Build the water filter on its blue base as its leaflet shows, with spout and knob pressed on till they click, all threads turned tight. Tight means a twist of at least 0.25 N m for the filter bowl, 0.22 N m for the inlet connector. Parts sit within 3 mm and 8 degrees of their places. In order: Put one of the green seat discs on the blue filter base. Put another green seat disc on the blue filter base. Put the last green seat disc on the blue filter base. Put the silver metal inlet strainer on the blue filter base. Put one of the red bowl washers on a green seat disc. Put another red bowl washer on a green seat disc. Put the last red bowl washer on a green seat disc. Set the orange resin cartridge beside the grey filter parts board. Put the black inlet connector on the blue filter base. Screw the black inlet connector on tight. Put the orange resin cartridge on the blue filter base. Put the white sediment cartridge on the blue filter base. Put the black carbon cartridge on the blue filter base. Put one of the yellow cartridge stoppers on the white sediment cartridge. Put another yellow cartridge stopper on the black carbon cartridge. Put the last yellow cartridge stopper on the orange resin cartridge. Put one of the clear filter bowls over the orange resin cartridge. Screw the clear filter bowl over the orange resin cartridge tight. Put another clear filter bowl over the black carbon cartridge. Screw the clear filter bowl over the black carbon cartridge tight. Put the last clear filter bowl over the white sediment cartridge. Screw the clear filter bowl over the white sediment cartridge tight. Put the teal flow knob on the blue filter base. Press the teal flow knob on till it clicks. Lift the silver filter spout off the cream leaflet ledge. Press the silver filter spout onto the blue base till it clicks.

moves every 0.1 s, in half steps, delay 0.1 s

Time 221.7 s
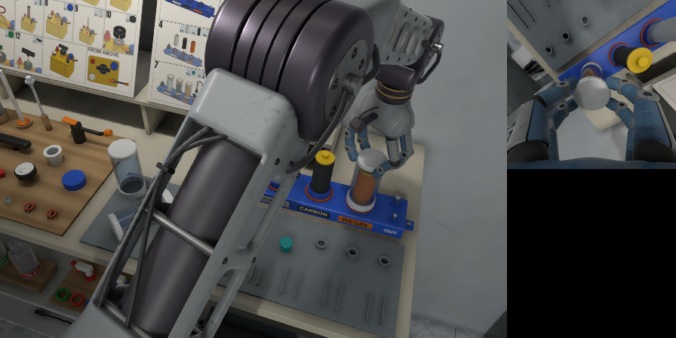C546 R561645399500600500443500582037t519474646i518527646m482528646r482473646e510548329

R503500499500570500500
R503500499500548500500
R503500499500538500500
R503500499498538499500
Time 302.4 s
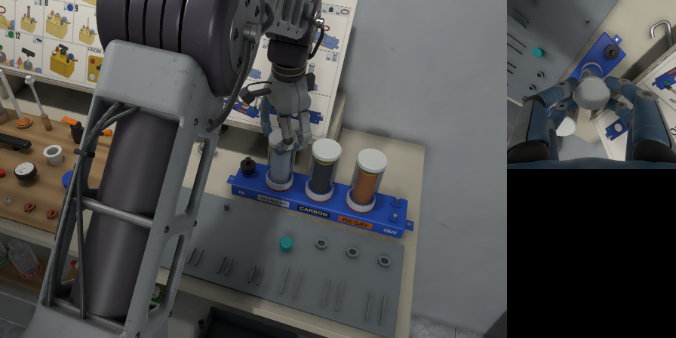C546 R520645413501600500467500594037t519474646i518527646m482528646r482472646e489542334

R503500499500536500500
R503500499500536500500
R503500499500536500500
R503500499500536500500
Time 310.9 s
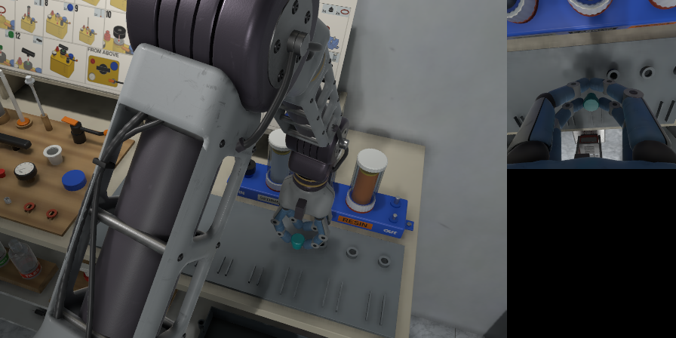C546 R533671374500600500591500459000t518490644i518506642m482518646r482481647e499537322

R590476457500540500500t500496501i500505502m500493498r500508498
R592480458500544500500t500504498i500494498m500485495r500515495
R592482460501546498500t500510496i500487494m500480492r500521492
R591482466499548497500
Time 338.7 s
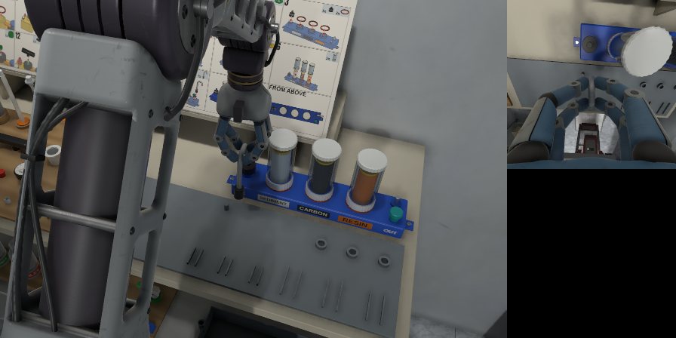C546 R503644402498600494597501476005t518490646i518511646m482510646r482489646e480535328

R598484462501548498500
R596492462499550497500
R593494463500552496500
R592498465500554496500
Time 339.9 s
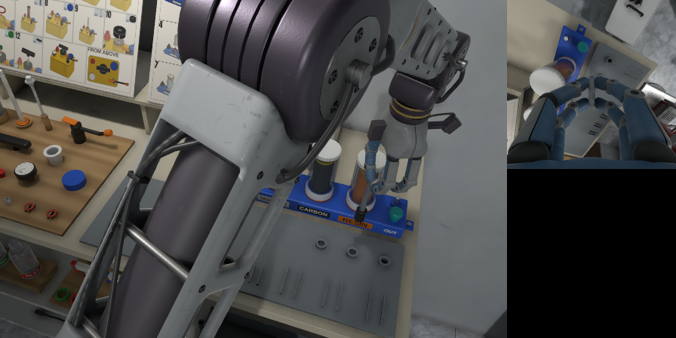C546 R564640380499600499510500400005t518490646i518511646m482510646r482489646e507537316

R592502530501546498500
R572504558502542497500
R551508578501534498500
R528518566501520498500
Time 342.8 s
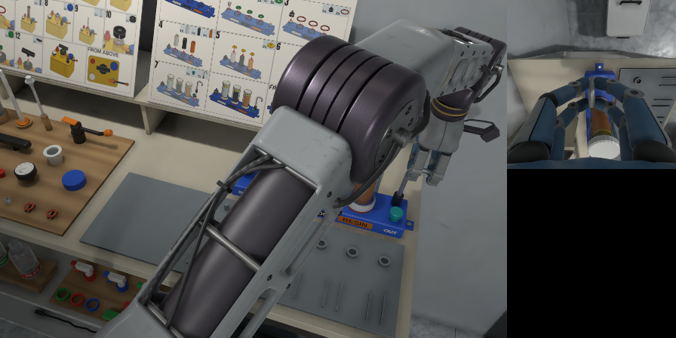C546 R586652397501600501471501404003t518491645i518510645m482509645r482490645e524562330

R497520501
R497508501
R497502501
R497496501
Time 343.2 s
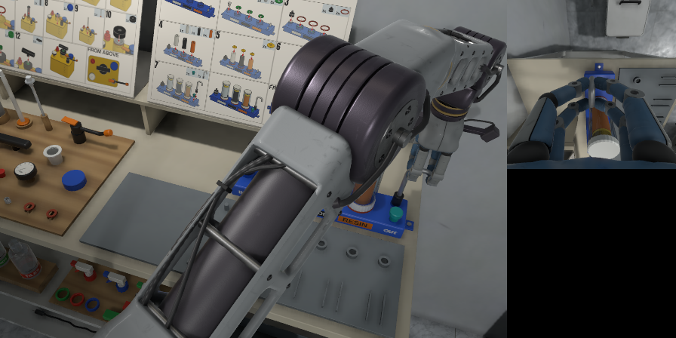C546 R586651396501600500471501404003t518491645i518510645m482510645r482491645e524561330

R499496502
R500496500
R500496500500500500500
hold
R500500500
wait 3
Rt500525486i500465478m500466478r500534479
R500498500t500511495i500484493m500484493r500516493
R500496500t500499500i500499500m500499500r500501500
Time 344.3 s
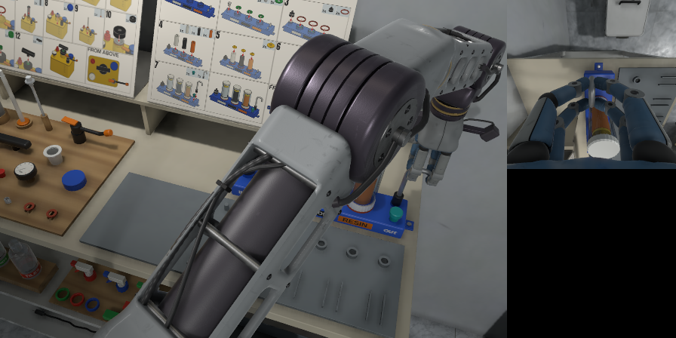C546 R586651396501600500471501404003t519491646i518510646m482510645r482490645e523561330

Ri500501500m500501500r500500499
Rr500500499
Rt500500499i500500499m500500499r500500499
Rt500499499i500501499m500501499r500499499
Rt500493500i500505500m500505500r500494500
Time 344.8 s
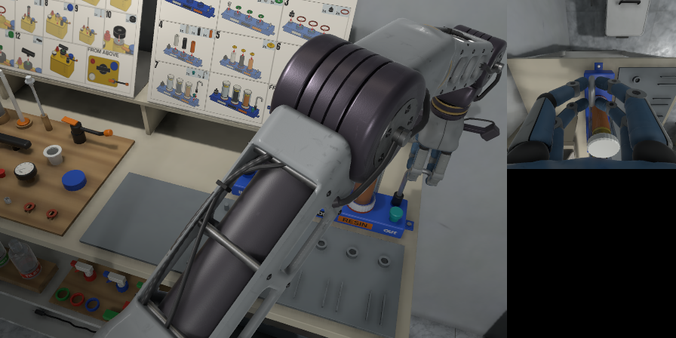C546 R586651396501600500471500404009t519488646i518513646m482513646r482488645e523561330

Rt500488500i500511500m500511500r500489501
Rt500487501i500512501m500513501r500487502
Rt500488501i500512501m500513501r500487501
Rt500489501i500511501m500512501r500488501
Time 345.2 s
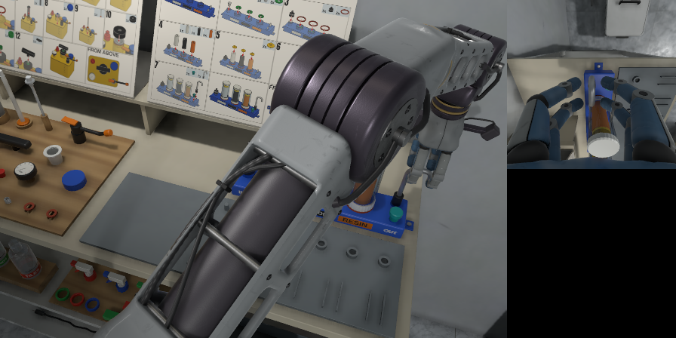C546 R586651396501600500471500404031t519476646i518523646m482523646r482477646e523561330

Ri500508500r500492500
Rt500496500
hold
hold
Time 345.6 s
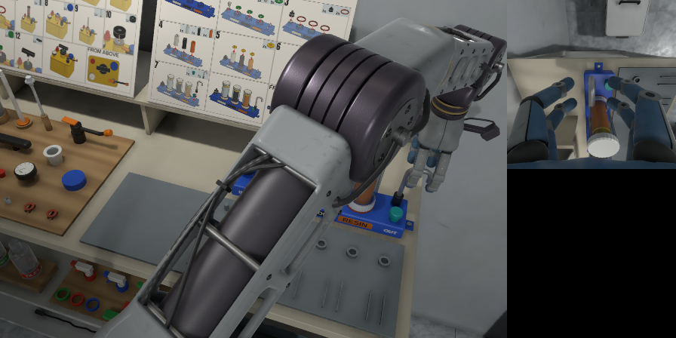C546 R586651396501600500471500404049t519467647i518533647m482533647r482467647e523561330

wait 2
R500498500
R500484500
R499464497
R494436487
R489412472
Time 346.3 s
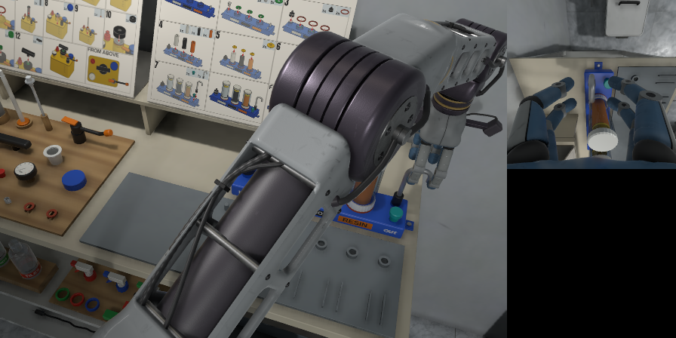C546 R585647396501600500471501404049t519467647i518533647m482533647r482467647e523560329

R486398466
R489398465
R491422473
R493452481
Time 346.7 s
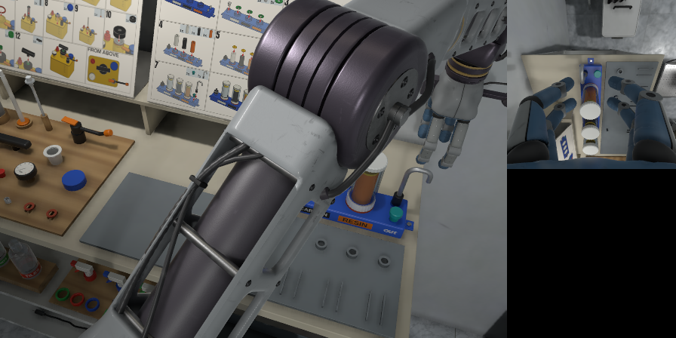C546 R583626390501600501471501404049t519467647i518533647m482533647r482467647e518548322

R496480491
hold
hold
R500500500
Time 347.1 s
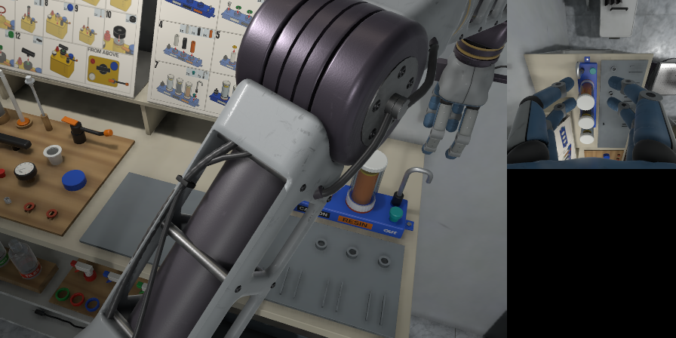C546 R582620387501600500471501404049t519467647i518533647m482533647r482467647e516545320

hold
hold
hold
hold
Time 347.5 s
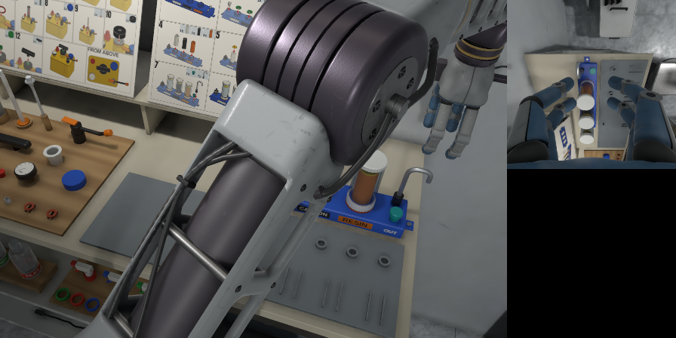C546 R582620387501600500471500404049t519467647i518533647m482533647r482467647e516545320

hold
hold
hold
hold
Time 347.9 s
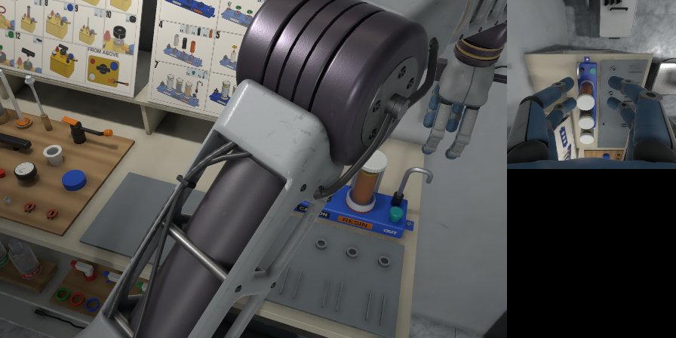C546 R582620387501600500471500404049t519467647i518533647m482533647r482467647e516545320

done
